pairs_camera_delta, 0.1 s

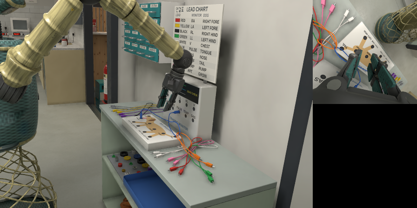R 38 6 1319, -34 88 34, -78 -47 43, 27. Base. Camera 1328, 4 -96 -29

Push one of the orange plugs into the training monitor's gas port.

position x=+26 y=+27 z=-62 rotation rx=-9.4 ry=+6.4 rz=+5.2
